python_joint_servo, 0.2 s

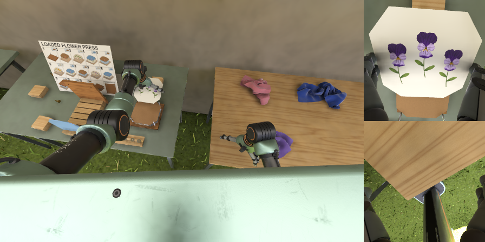R joints -22 14 121 13 -99 139, 300 -285 95, 0 -1 -100, -67 -74 1, 126, tips 0 -98 130, 12 96 133, -12 96 132. L joints 43 -5 41 -1 -69 82, 680 180 104, 25 -5 -97, -19 -98 0, 126, tips 0 88 138, 12 -86 139, -12 -86 139. Torso joints 862. Base. Camera 116 -2 803, 45 -1 -89, -3 -100 0
right.servo_j([-0.377, 0.248, 2.113, 0.226, -1.721, 2.429])
right.gripper.move(0.126)
right.move_thumb(0.000, -0.098, 0.130)
right.move_index(0.012, 0.096, 0.133)
right.move_middle(-0.012, 0.096, 0.132)
left.servo_j([0.745, -0.079, 0.710, -0.023, -1.198, 1.430])
left.gripper.move(0.126)
left.move_thumb(0.000, 0.088, 0.138)
left.move_index(0.012, -0.086, 0.139)
left.move_middle(-0.012, -0.086, 0.139)
torso.move(0.862)
base.move(0.000, 0.000, 0.000)

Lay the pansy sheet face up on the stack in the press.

right.servo_j([-0.379, 0.248, 2.115, 0.225, -1.721, 2.429])
right.move_index(0.012, 0.097, 0.132)
right.move_middle(-0.012, 0.097, 0.132)
left.servo_j([0.663, -0.077, 0.846, -0.024, -1.260, 1.422])
left.move_thumb(0.000, 0.076, 0.144)
left.move_index(0.012, -0.077, 0.143)
left.move_middle(-0.012, -0.077, 0.144)
